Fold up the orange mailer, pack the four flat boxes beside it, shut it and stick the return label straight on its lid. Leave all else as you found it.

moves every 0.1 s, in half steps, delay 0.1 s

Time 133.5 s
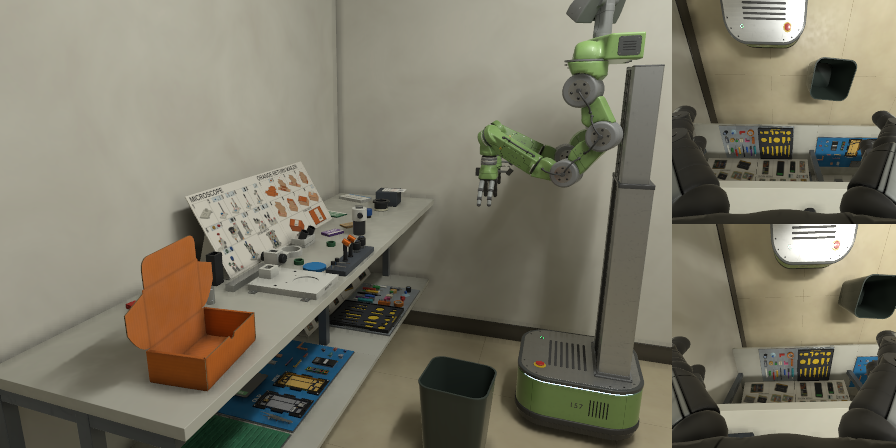C514 R668611830500600500461500408126t518399627i518600630m482600630r482401631e738573810 L644611764501600500461500408126t519597630i518403632m482404632r482596632e701576721

B501484500
B501490500
hold
B503498500
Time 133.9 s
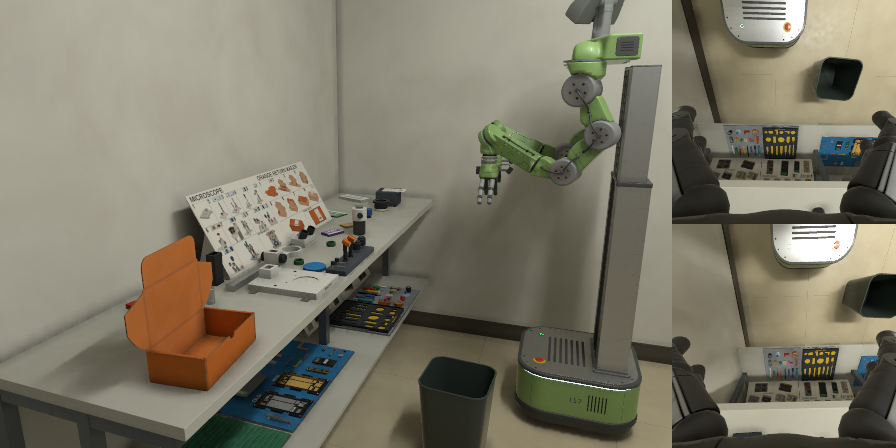C514 R670611836500600500461500408126t518399627i518600630m482600630r482401631e740573814 L646610770501600500461500408126t519597630i518403632m482404632r482596632e702576726

B508499500
B514498500
B520498500
B527497500
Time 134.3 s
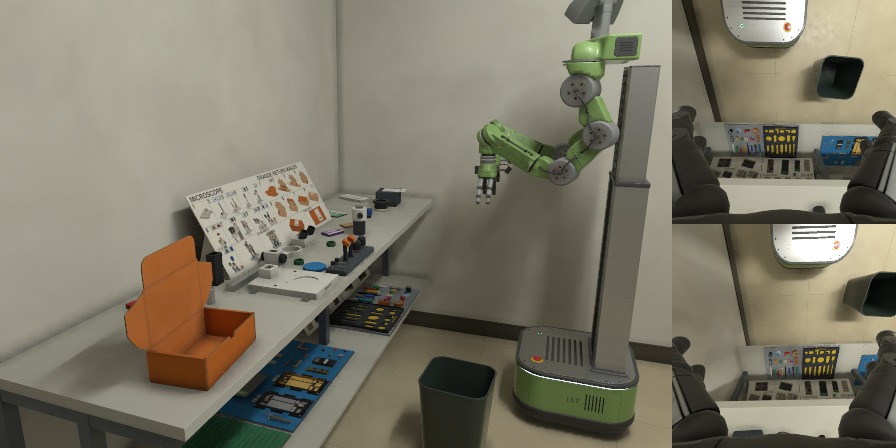C514 R666610838500600500461500408126t518399627i518600630m482600630r482401631e735573817 L642610772500600500461501408126t519597630i518403632m482404632r482596632e698576728

B533497500
B538496500
B542495500
B546495500
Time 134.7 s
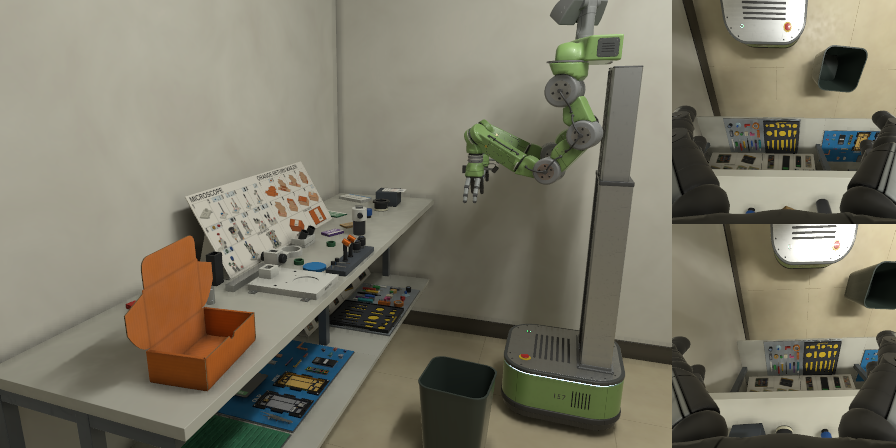C514 R654610845500600500461500408126t518399627i518600630m482600630r482401631e721573825 L630610779501600500461500408126t519597630i518403632m482404632r482596632e684576736

B551495500
B554494500
B558493500
B560493500
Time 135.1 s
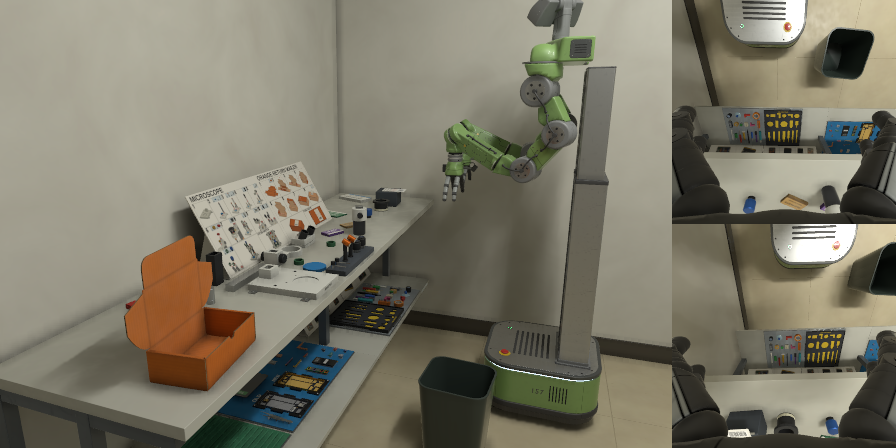C514 R632610857500600500461500408126t518399627i518600630m482600630r482401631e701573836 L608611791501600500461501408126t519597630i518403632m482404632r482596632e664576747

B562493500
B563493500
B563493500
B563494500
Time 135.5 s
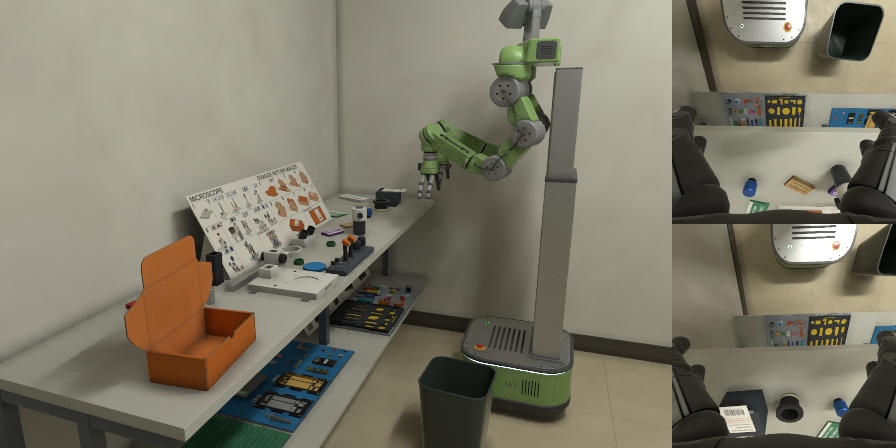C514 R611611869500600500461500408126t518399627i518600630m482600630r482401631e678573849 L587611803501600500461500408126t519597630i518403632m482404632r482596632e641576760

B563494500
B561493500
B559493500
B557494500
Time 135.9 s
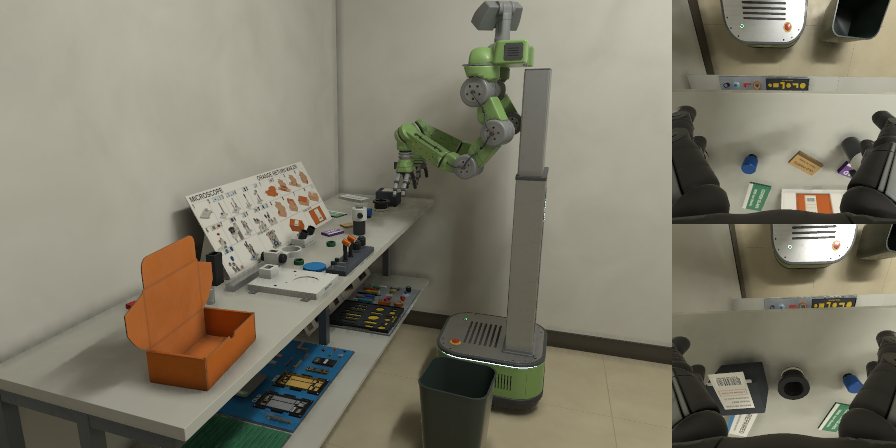C514 R585611883500600500461500408126t518399627i518600630m482600630r482401631e655573862 L561611817501600500461501408126t519597630i518403632m482404632r482596632e618576773

B553494500
B550494500
B546495500
B541496500
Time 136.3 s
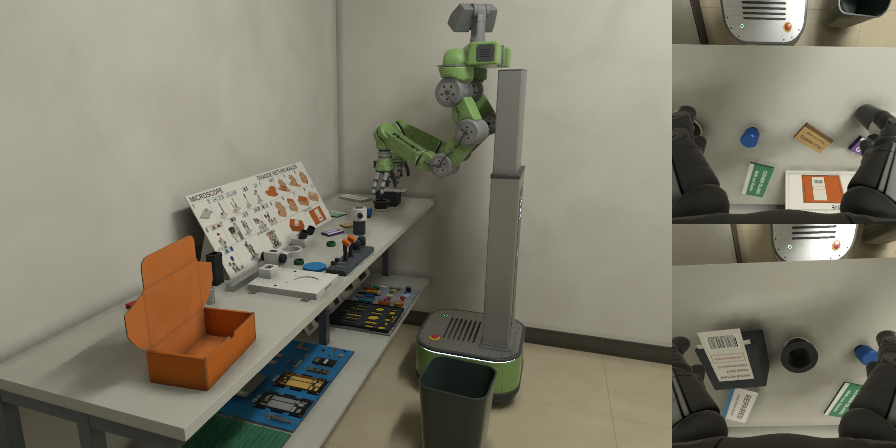C514 R568611893500600500461500408126t518399627i518600630m482600630r482401631e636573872 L544611827501600500461500408126t519597630i518403632m482404632r482596632e599576784

B536496500
B531497500
B525498500
B519498500
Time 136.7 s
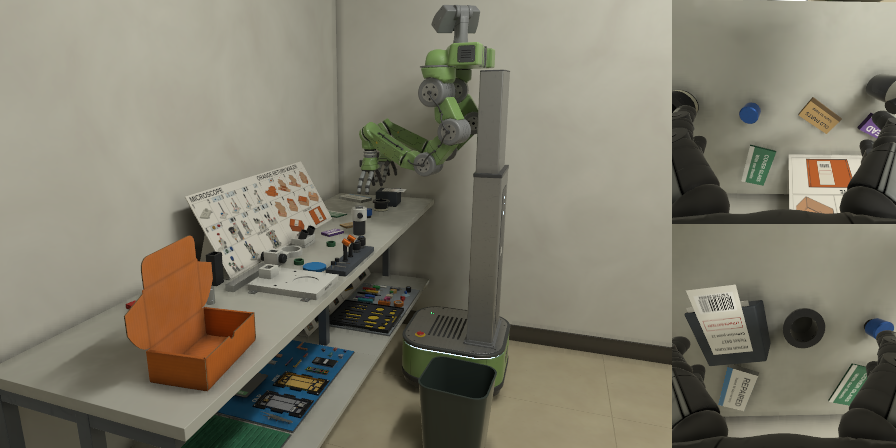C514 R555611900500600500461500408126t518399627i518600630m482600630r482401631e624573879 L531611834501600500461500408126t519597630i518403632m482404632r482596632e587576790

B512498500
B506499500
hold
hold
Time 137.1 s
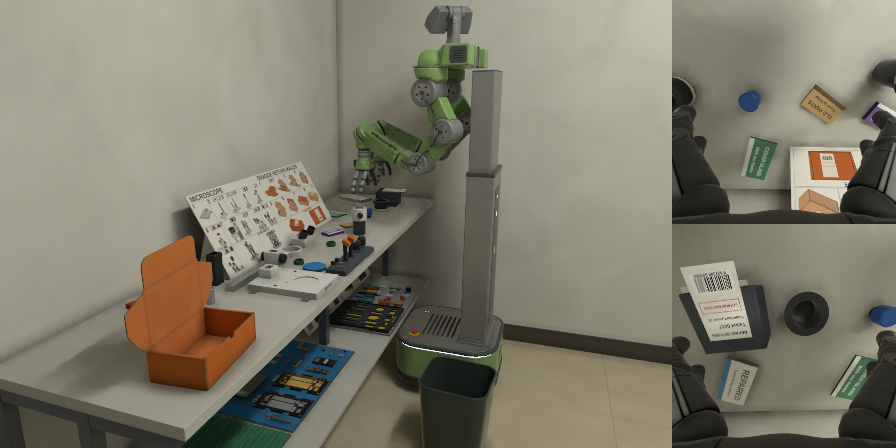C514 R551611903500600500461500408126t518399627i518600630m482600630r482401631e621573881 L527611837501600500461500408126t519597630i518403632m482404632r482596632e584576792

hold
hold
hold
hold
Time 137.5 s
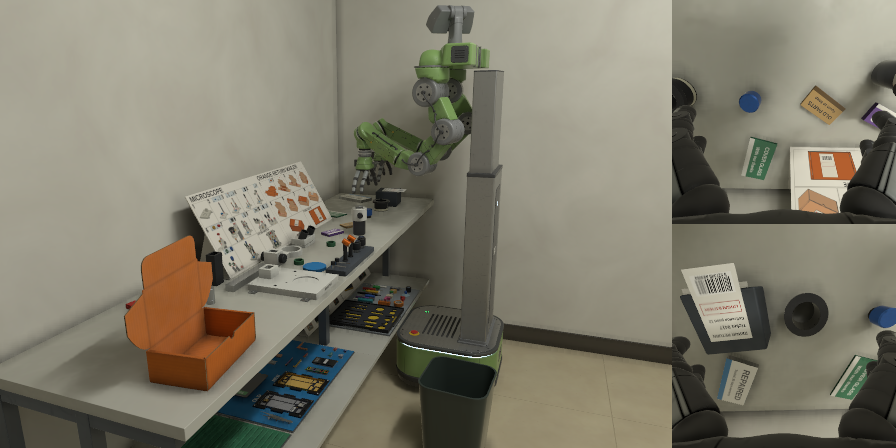C514 R551610902500600500461500408126t518399627i518600630m482600630r482401631e621573881 L528611836501600500461501408126t519597630i518403632m482404632r482596632e584576792

hold
hold
R500500503500498500500 L499500501500496500500
R488506522500486500500 L478508520500478500500
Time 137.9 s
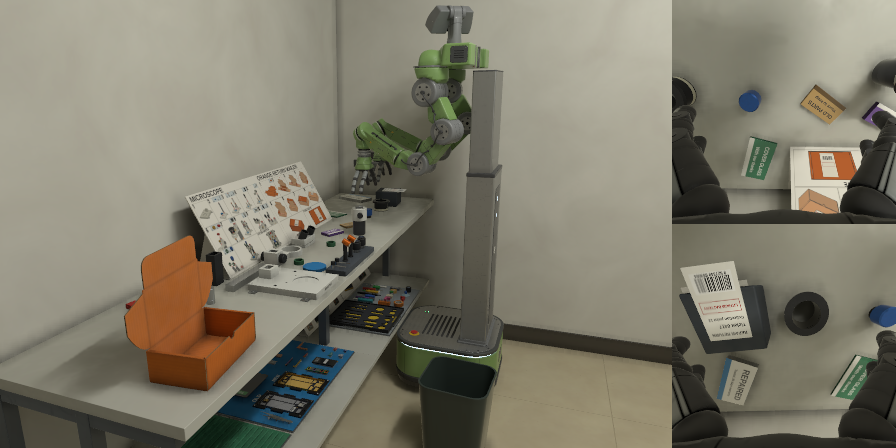C514 R551611903500600500461500408126t518399627i518600630m482600630r482401631e621573881 L527611836501600500461500408126t519597630i518403632m482404632r482596632e583576792

R474512546500470500500e470490515 L455516542500458500500e453508538
R460518568500456500500e457486524 L433522563500440500500e437500550
R452524583501446501500e471490516 L421528574500428500500e429496558
R449526589501442501500e439492540 L417528578500424503500e456496535
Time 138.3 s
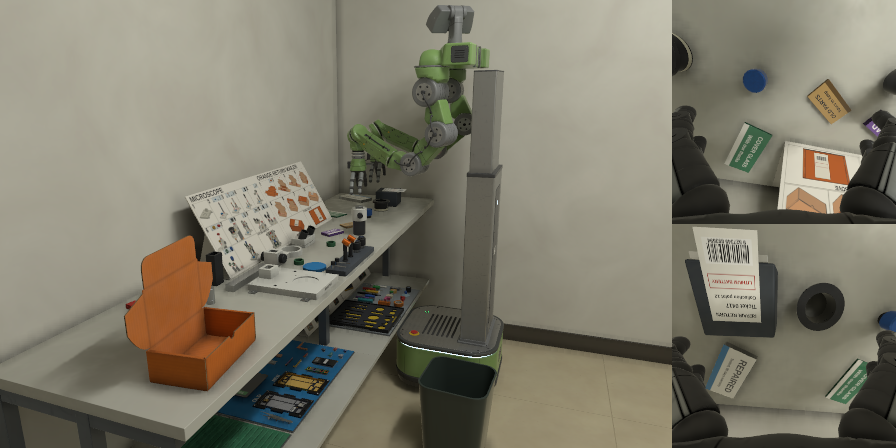C514 R545614913500600500485500401126t518399627i518600630m482600630r482401631e612570886 L517615846501600500494500400126t519597630i518403632m482404632r482596632e571576803

R449522589500442500500 L418526577500422503500
R450520587501442501500 L418526577501422501500
R452522589503442503500 L417526578503424503500
R449524589501442501500 L423526572503428503500
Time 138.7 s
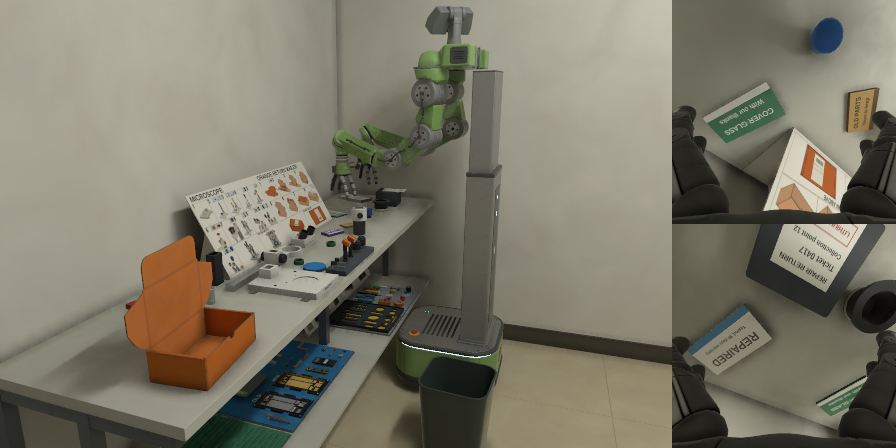C514 R534619933501600499528499404126t518399627i518600630m482600630r482401631e598567896 L499621863501600499549499413126t519597630i518403632m482404632r482596632e555572817

R450522587501442501500 L433520563503436503500
R455520581503446503500 L459512538503460503500
R464516567503456503500 L487502512503484503500
R479508539503472503500
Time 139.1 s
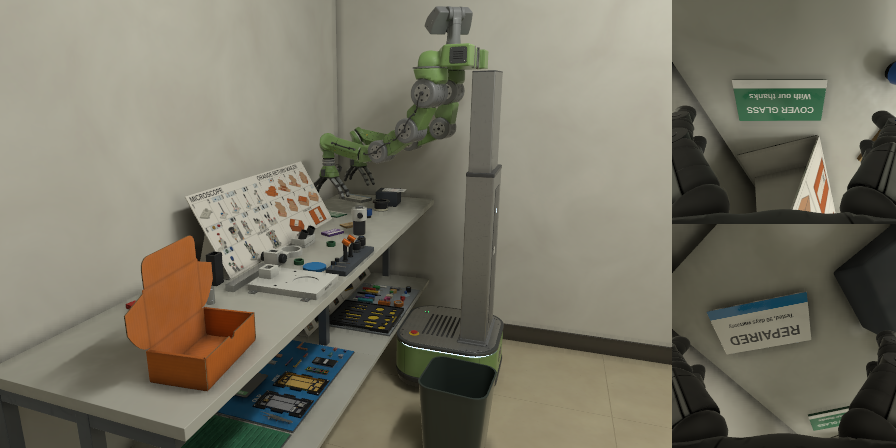C514 R523625951501600499563499422126t518399627i518600630m482600630r482401631e586561908 L487625874501600499577499437126t519597630i518403632m482404632r482596632e546566824

R492500515503488503500
R499498501501496501500 L504498496
hold
hold
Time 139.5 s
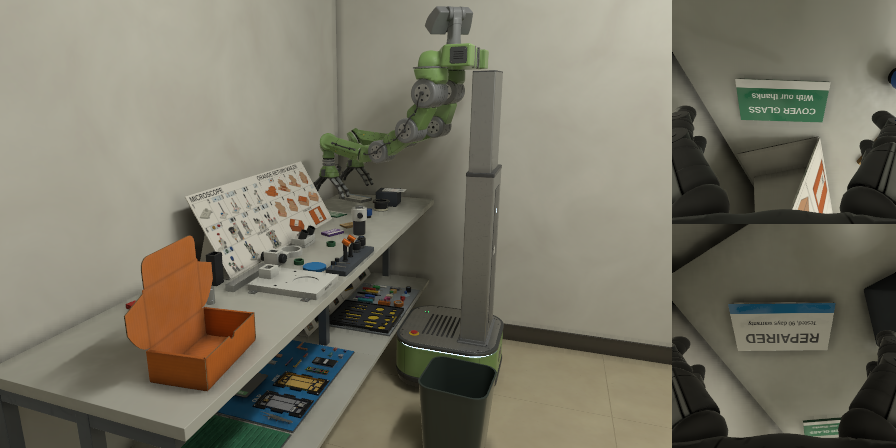C514 R522625955500600500570500429126t518399627i518600630m482600630r482401631e585560910 L487625874500600500578500437126t519597630i518403632m482404632r482596632e547566824

hold
hold
hold
R502496496 L502498496
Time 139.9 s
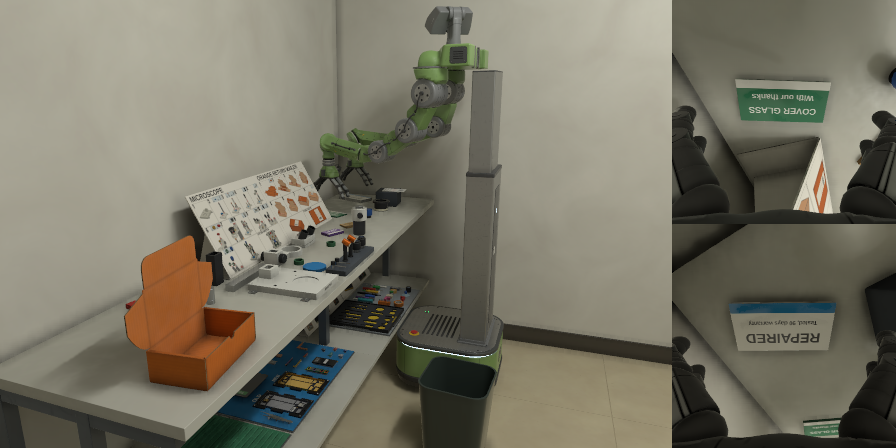C514 R521626955500600500570500429126t518399627i518600630m482600630r482401631e585560910 L487625874500600500578500437126t519597630i518403632m482404632r482596632e547566824

R502496496
hold
hold
R500534500500502500500 L499534499500502500500
R497570500500504500500 L496570498500504500500
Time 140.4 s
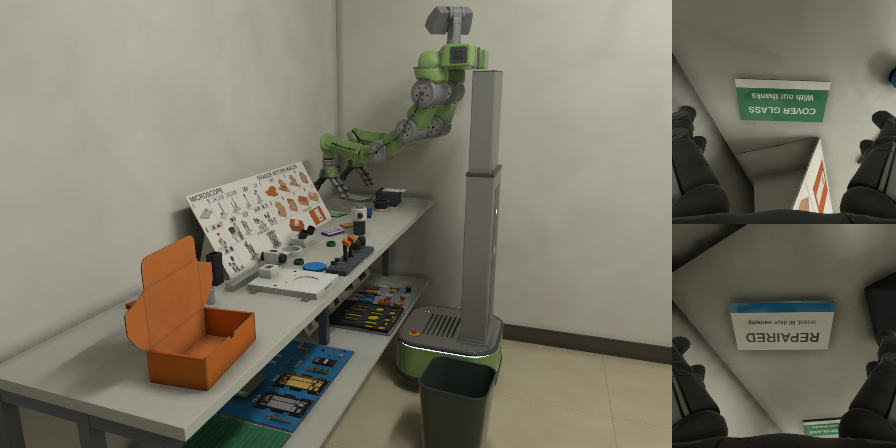C514 R521628955500600500570500428126t518399627i518600630m482600630r482401631e584561910 L487628874500600500577500437126t519597630i518403632m482404632r482596632e546566824

R497586500 L497586500
R499580499 L499578499
R501562499 L503560497
R503538497 L503538497
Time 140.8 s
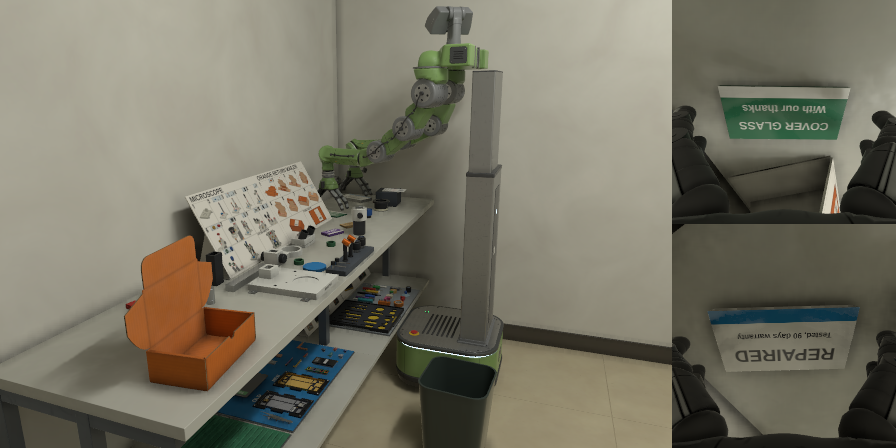C514 R520645955501600499569499427126t518399627i518600630m482600630r482401631e582563912 L486644874500600500576499436126t519597630i518403632m482404632r482596632e545566825

R503514497 L503516497
R504504496
L502498496500500500500
Rt500503502i500497502m500497502r500503502 Lt500498502i500501500m500503502r500497502
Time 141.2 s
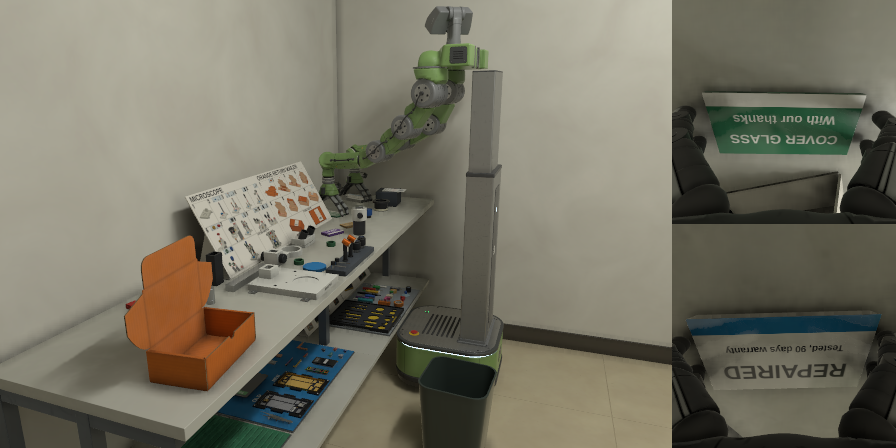C514 R521647955500600500569500427126t518399627i518600630m482600630r482401631e582564912 L486646874500600500577500436126t519597630i518403632m482404632r482596632e544566826

Rt500508507i500490506m500490506r500509506 Lt500492507i500507504m500509506r500491506
Rt500512510i500487508m500487508r500513508 Lt500488509i500511507m500512508r500488508
Rt500512510i500488508m500488508r500512508 Lt500488509i500511507m500511507r500489507
Rt500509507i500502499m500502499r500498499 Lt500489508i500510507m500511507r500489507
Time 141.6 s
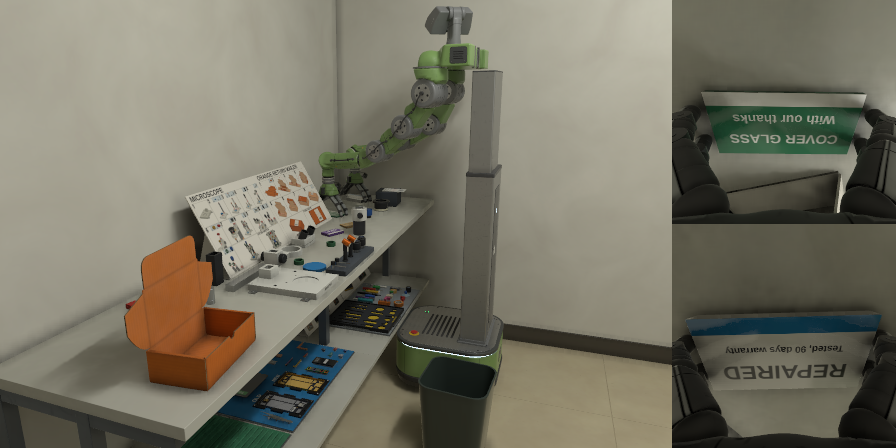C514 R521647955500600500569500427126t518407634i518593634m482593634r482406634e582564912 L486646874500600500577500436126t519588638i518410637m482411638r482589638e544566826

Rt500504501i500494503m500494503r500504502 Lt500493505i500512508m500507505r500487508
Rt500508503i500485507m500485507r500512506 Lt500498500i500506503m500506503r500494503
Rt500511505i500478511m500478511r500519509 Lt500494502i500513505m500514506r500488505
Lt500488504i500521507m500522508r500480507
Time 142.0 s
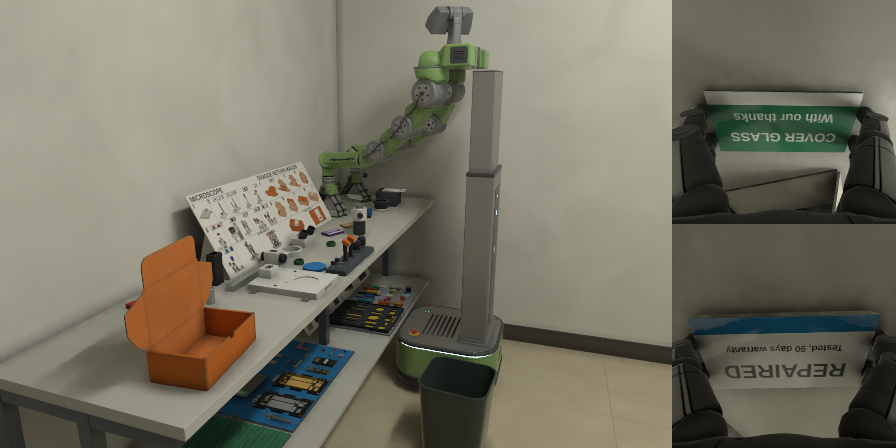C514 R521647955500600500569500427126t518409635i518592635m482592635r482407634e582563912 L486646874500600500577500436126t519586640i518413640m482414640r482586640e544566826

Rt500511506i500482509m500482509 L503504497t500487505i500521508r500478508
Li500519507r500478508
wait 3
R501488499 L503492497
R501470499 L504476496
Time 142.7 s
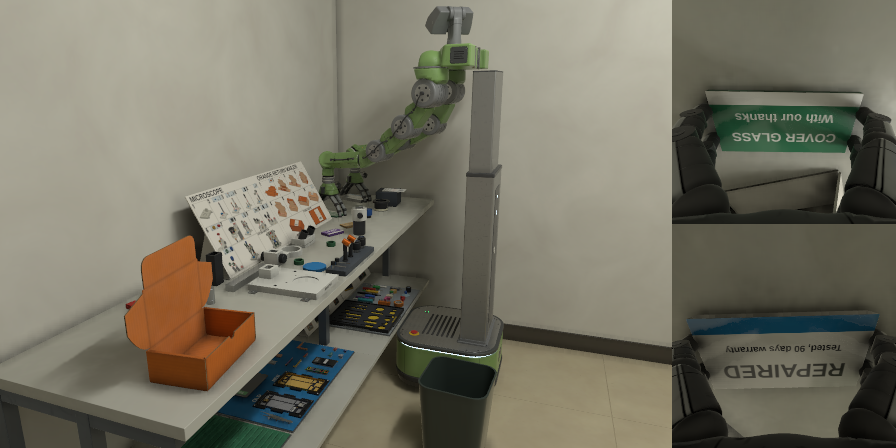C514 R521646955500600500569500427126t518409635i518591635m482591635r482408634e582564912 L486645874500600500577500436126t519584640i518416640m482416641r482584640e544566826

R499446499 L503454497
R500428497 L503434497
R504412496 L503418497
R506402495500502500500 L503410494
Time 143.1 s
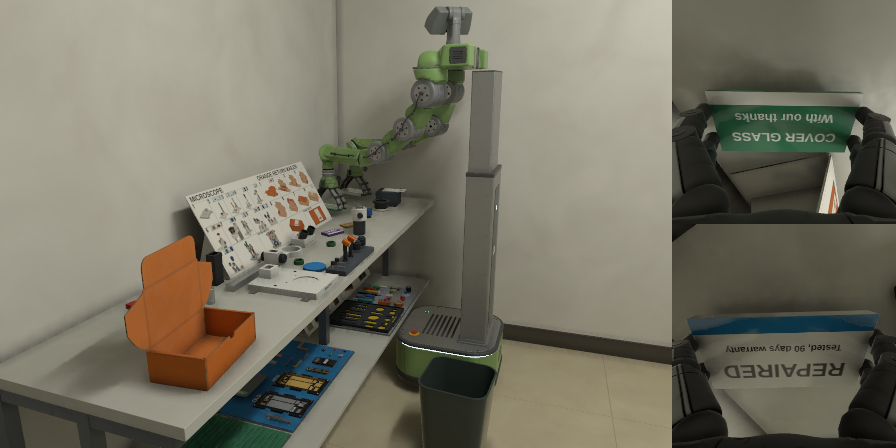C514 R521633955500600500569500427126t518409635i518591635m482591635r482408634e584562910 L486633874500600500576500436126t519584640i518416640m482416641r482584640e546567824

R512406489500508500500 L510410488499504499500
R522418482500516500500 L522418480499512499500
R536442474501536499500 L537440466500530500500
R546464468500552497500 L550464454500550500500
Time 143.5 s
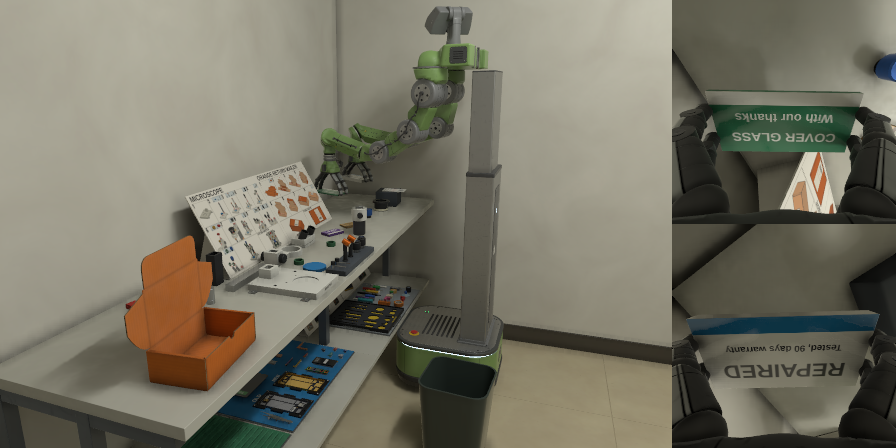C514 R525616952499600501558501418126t518409635i518591635m482591635r482408634e589561906 L491616871500600501569501428126t519584640i518416640m482416641r482584640e550568821

R554480461499560499500 L560480441499558499500
R558486459500564500500r500518510 L566488436499560499500
R559490458499564499500 L569492436499562499500
R559490458499564499500 L569494436497562500500
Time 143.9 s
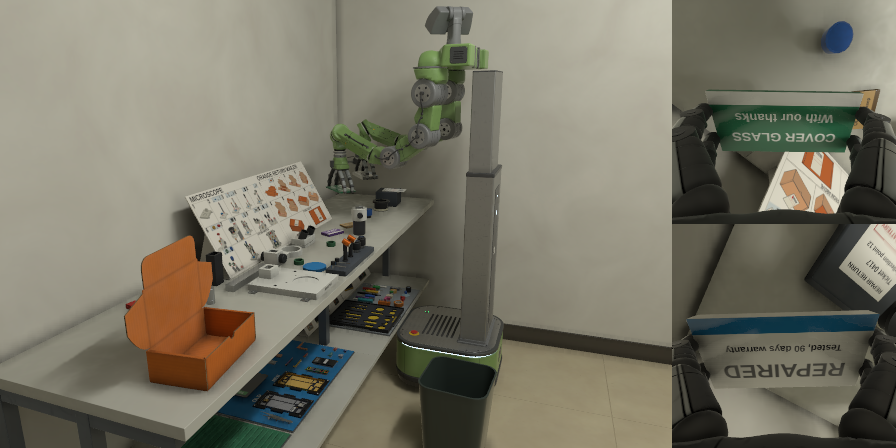C514 R538613943499600501511501401126t518409635i518591635m482591635r482407635e599566899 L505613857499600501527501404126t519584640i518416640m482416641r482584640e562573811

R558490459499564499500 L567494437497562500500t500488505m500518507
R558490459499562499500 L567494437497562497500
R554490464500556500500 L567494437497560497500
R545492469500546500500 L566494439499558499500
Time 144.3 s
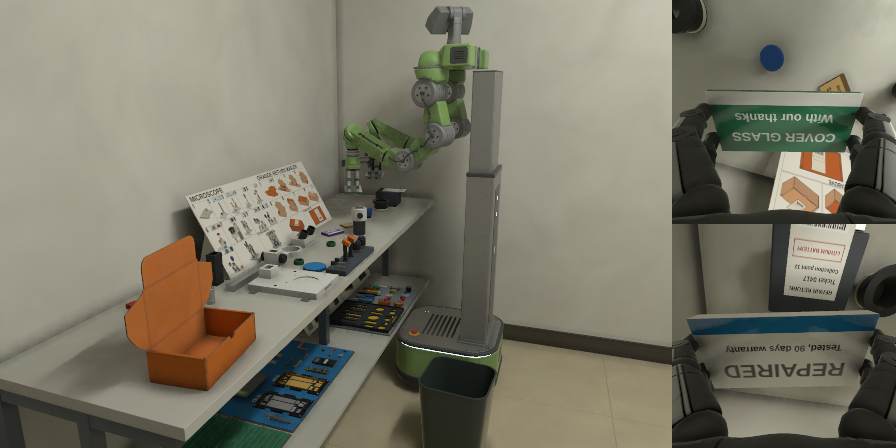C514 R549611936499600501472501404126t518409635i518591635m482591635r482407635e610570892 L518611845500600501489501401126t519584640i518416640m482416641r482584640e575573799

R526496481499528499500 L555496448499550499500
R510498493 L541496462499536499500
Re497500503 L523500478497522500500e525478480
L510502490
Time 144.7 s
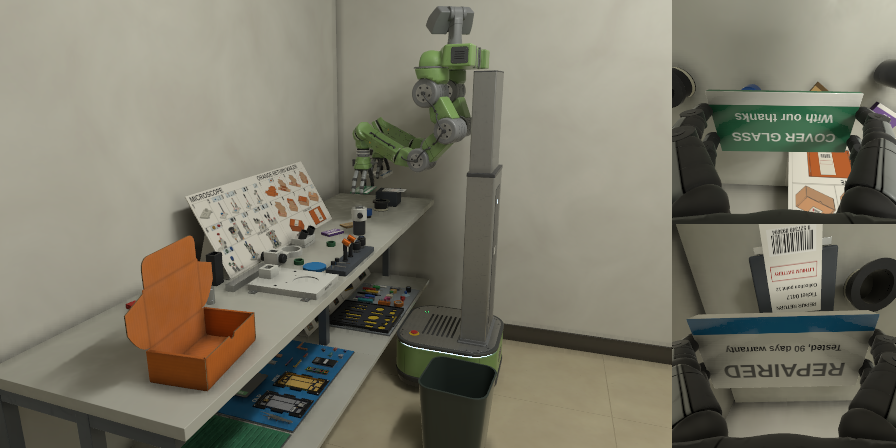C514 R552611933500600500461500408126t518409635i518591635m482591635r482407635e612571890 L526610837500600500462500408126t519584640i518416640m482416641r482584640e585571792

L504502496499502499500
hold
L503498497
hold
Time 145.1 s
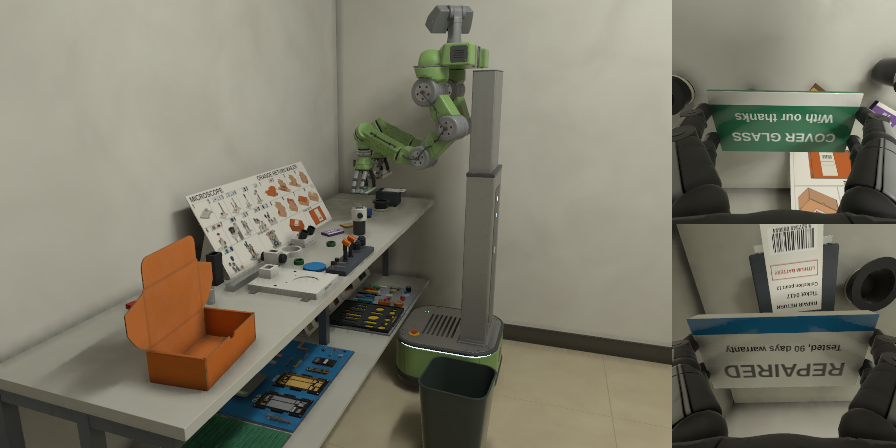C514 R552611934500600500461500408126t518409635i518591635m482591635r482407635e612571890 L527611837500600500461500408126t519584640i518416640m482416641r482584640e585569791

hold
hold
R501500499
L500500500
hold
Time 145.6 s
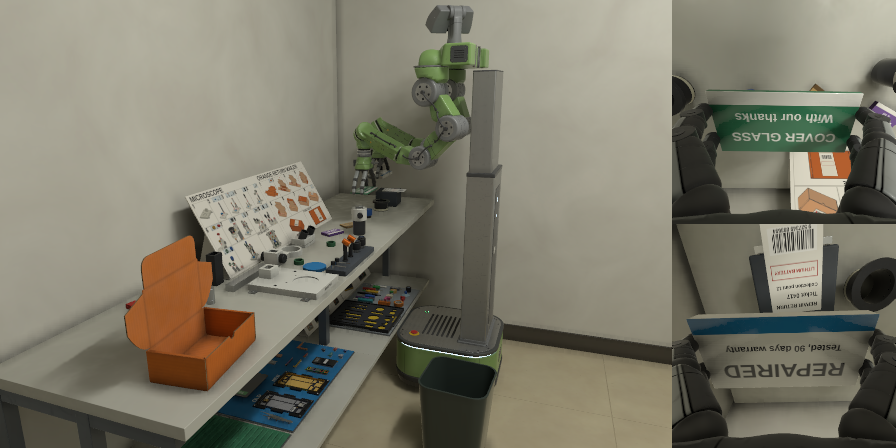C514 R552611933500600500461500408126t518409635i518591635m482591635r482407635e612571890 L527611837500600500461500408126t519584640i518416640m482416641r482584640e585569791

R501498499 Lt500487506i500517507
hold
hold
B498501501
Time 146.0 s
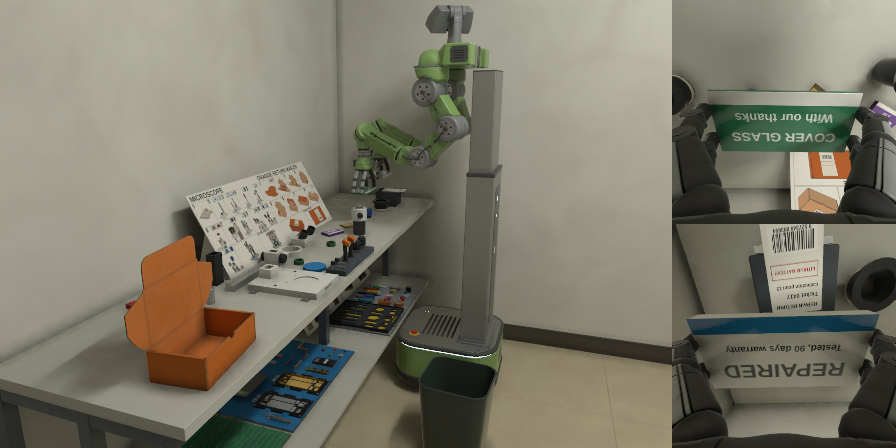C514 R552611934500600500461500408126t518409635i518591635m482591635r482407635e612571890 L527611837500600500461500408126t519583641i518416640m482416640r482584640e585569791

Rt500510505r500520510 B493503506
B486505512
R504494496 B479508519
B471511526
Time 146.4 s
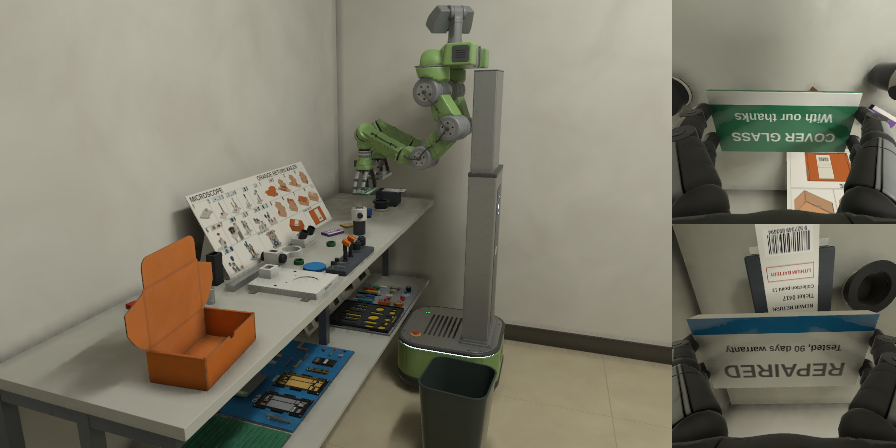C514 R552612930500600500463500407126t518409635i518591635m482591635r482407635e614571886 L529611832501600499463500407126t519583641i518416640m482416640r482584640e590569786

B464514532
B458516537
B452518542
B447519546
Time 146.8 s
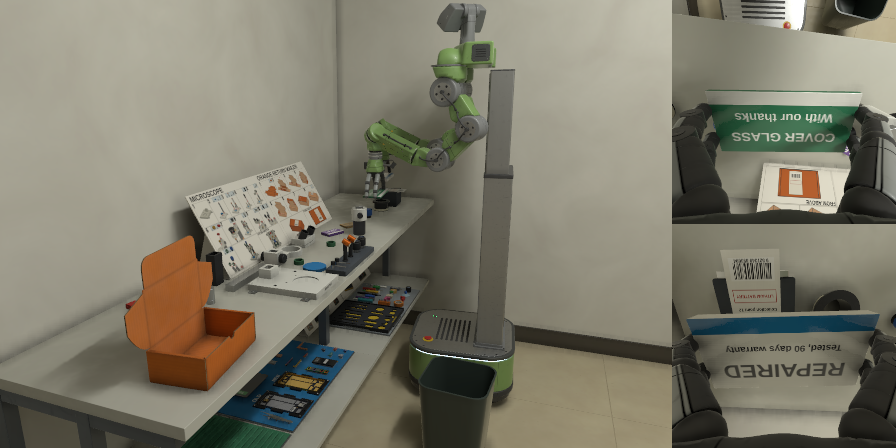C514 R555611909500600500472500404126t518409635i518591635m482591635r482407635e621571871 L542611810500600500473500404126t519583641i518416640m482416640r482584640e608569770

B442520551
L504498499 B438521554
B434522557
B433523558
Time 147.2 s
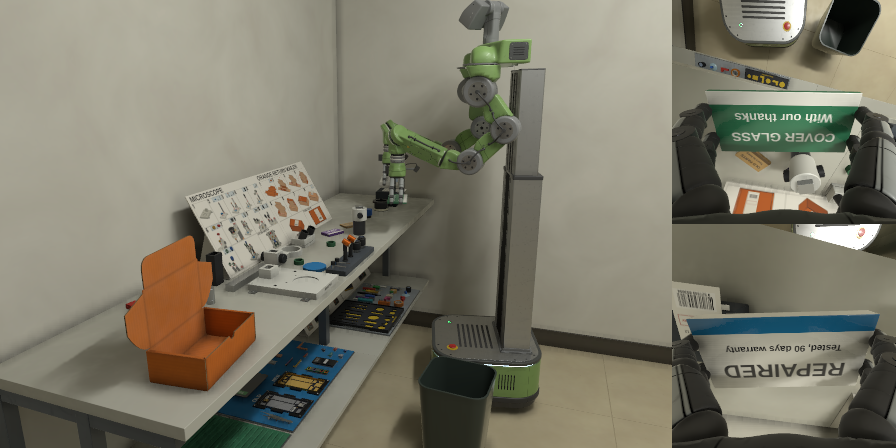C514 R564611876500600500490500401126t518409635i518591635m482591635r482407635e635571852 L569611776501600500490500401126t519583641i518416640m482416640r482584640e639569749

B432524559
B432524560
B431523561
B433523559
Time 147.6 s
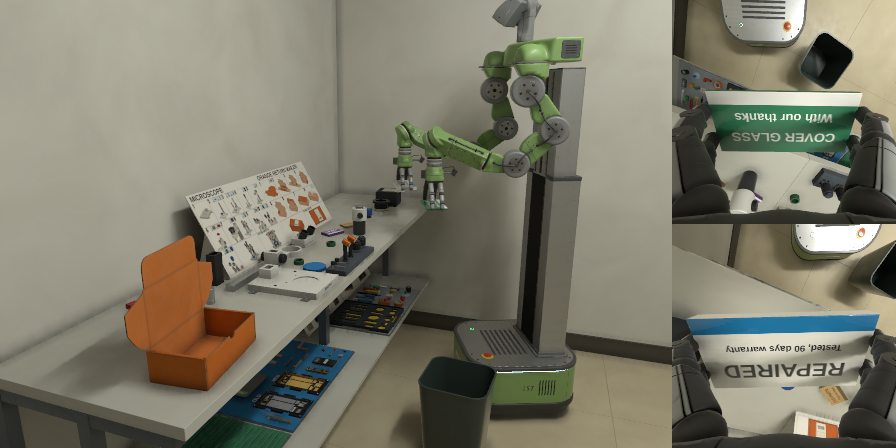C514 R578611848500600501505501400126t518409635i518591635m482591635r482407635e654571833 L598611749500600500505500400126t519583641i518416640m482416640r482584640e675569733

B435523557
B438522554
B442520551
B446519547
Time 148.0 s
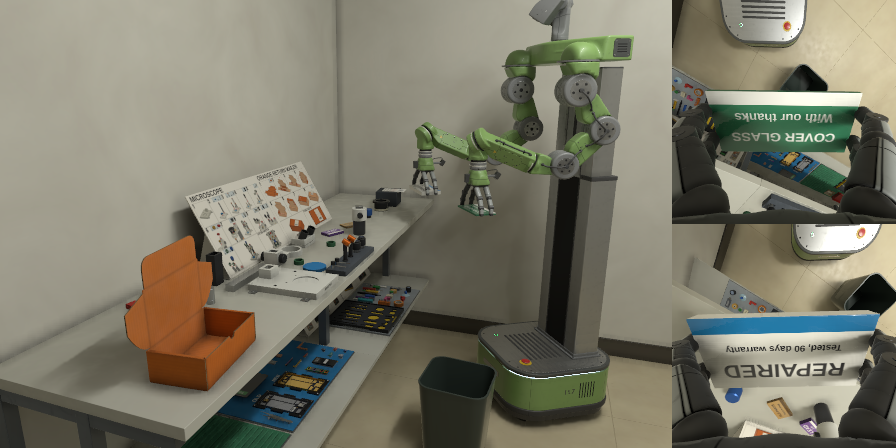C514 R597611820500600501522501402126t518409635i518591635m482591635r482407635e673571819 L633611727500600500522500402126t519583641i518416640m482416640r482584640e711570723

B452517542
B458515537
B464513532
B471511526
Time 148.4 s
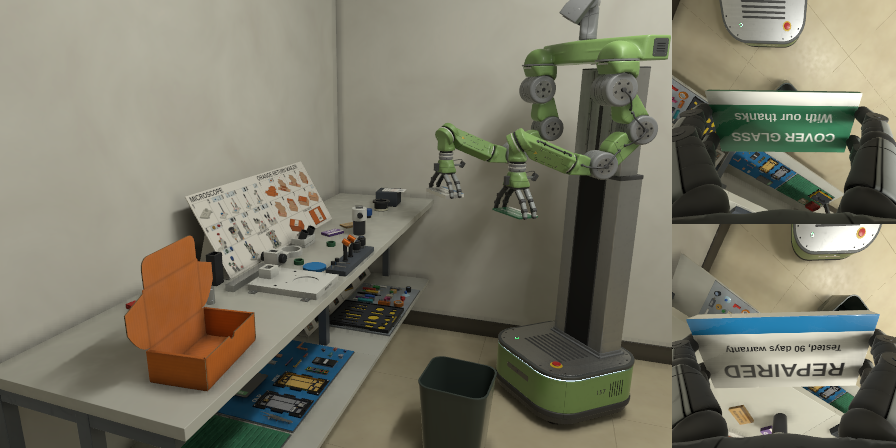C514 R615611802499600500534501406126t518409635i518591635m482591635r482407635e689571811 L664611714500600500534500406126t519583641i518416640m482416640r482584640e737570720

B479509519
B486506513
B493503506
B498502501
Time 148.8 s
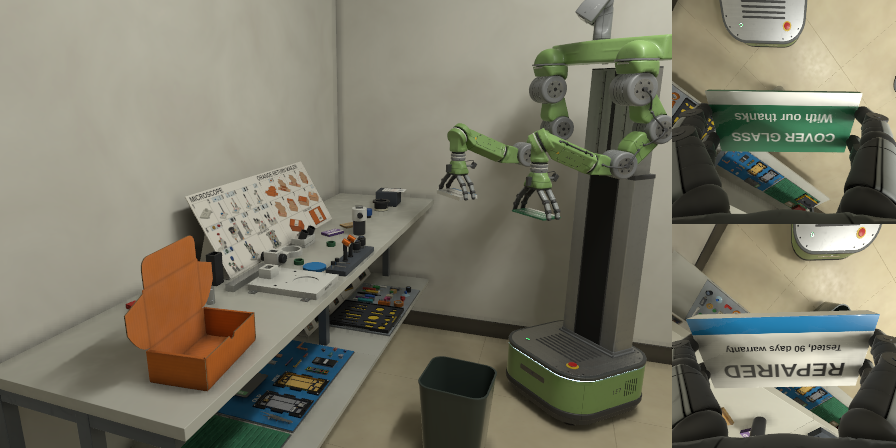C514 R622611796499600500538501408126t518409635i518591635m482591635r482408635e694571808 L673611710500600500538500408126t519583641i518416640m482416640r482584640e746570720

B502504498
B504508496
B506512495
B508516493
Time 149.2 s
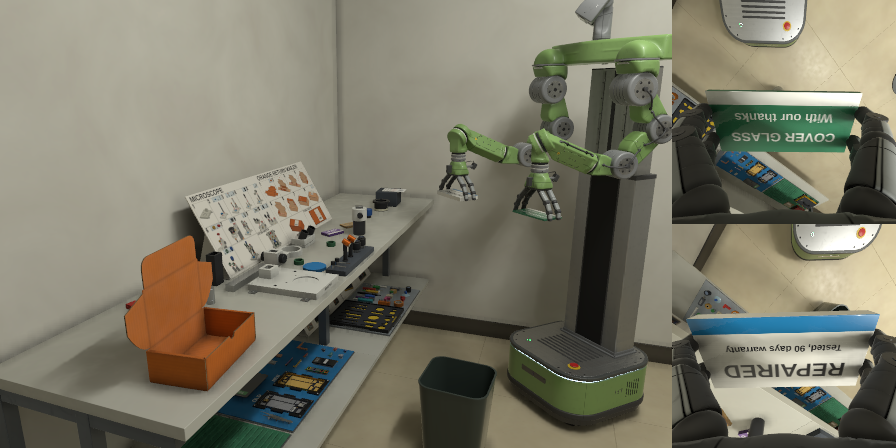C514 R621612795500600500538500407126t518409635i518591635m482591635r482407635e694571806 L672611709501600500538499407126t519583641i518416640m482416640r482584640e745570717

B510520491
B511524490
B513528488
R501498499 B515531487
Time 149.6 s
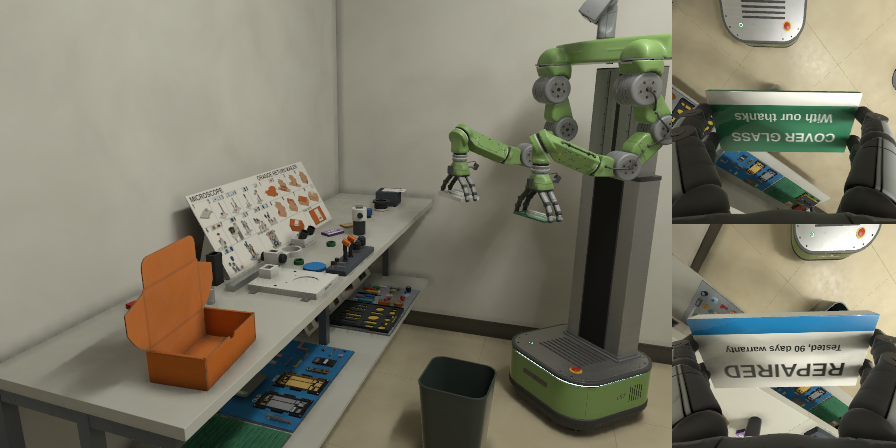C514 R621611788500600500535500406126t518409635i518591635m482591635r482407635e695571797 L670611701500600500535500406126t519583641i518416640m482416640r482584640e743570706

B517534485
B519538484
B520541482
B522544481
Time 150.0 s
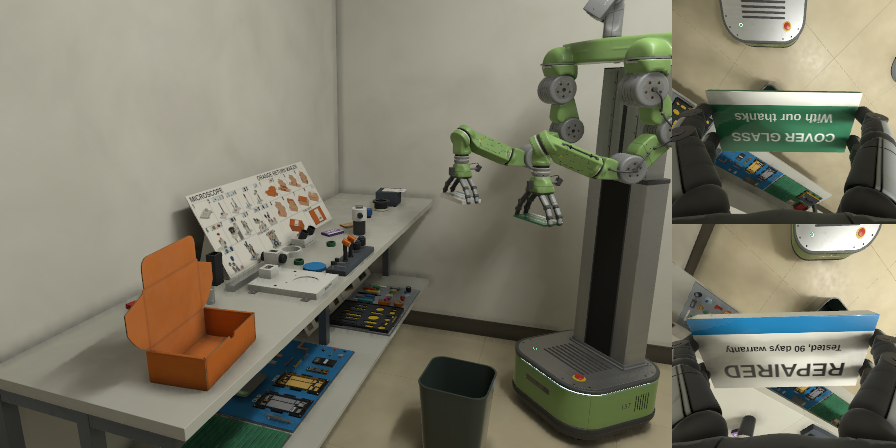C514 R621611776500600500530500405126t518409635i518591635m482591635r482407635e695571782 L665611686501600500530500405126t519583641i518416640m482416640r482584640e738569689

B524547479
B525550478
B526552477
B527555476
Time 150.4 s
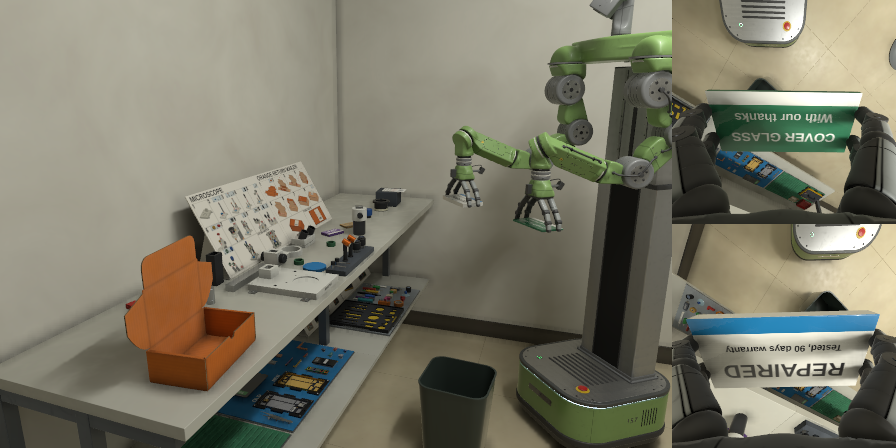C514 R619611761500600500524500403126t518409635i518591635m482591635r482407635e693571762 L657611668500600500524500403126t519583641i518416640m482416640r482584640e731569667

B529557475
B530559474
B531561474
B531563473
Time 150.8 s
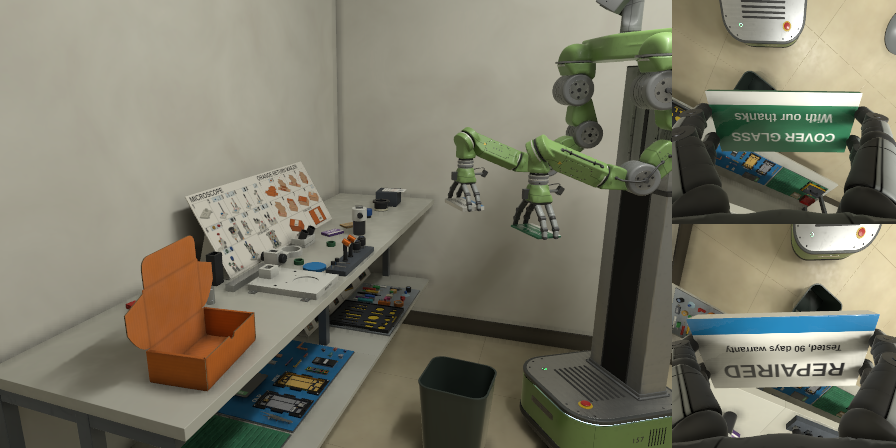C514 R616611745500600500517500402126t518409635i518591635m482591635r482407635e690571738 L648611650500600500517500402126t519583641i518416640m482416640r482584640e720569640

B532564472
B533565471
B534566471
B535568470
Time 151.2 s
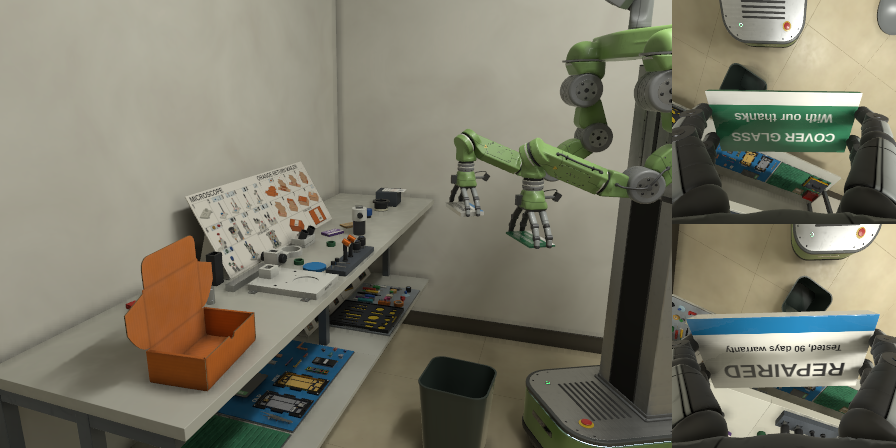C514 R611611723500600500508500400126t518409635i518591635m482591635r482407635e684571713 L634611626500600500508500400126t519583641i518416640m482416640r482584640e706569613

B535569470
B535569470
B535569470
B535568470
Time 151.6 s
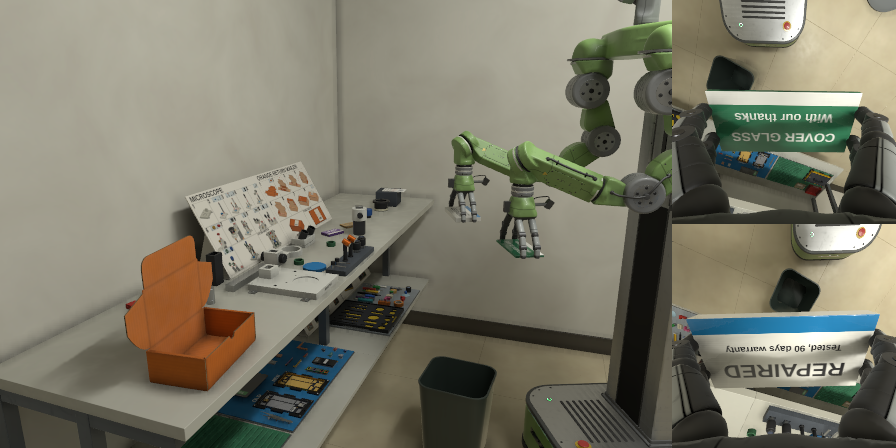C514 R604611703500600500499500400126t518409635i518591635m482591635r482407635e676571686 L618611604500600500499500400126t519583641i518416640m482416640r482584640e689569584

B535568470
B535569470
B534568470
B534566471
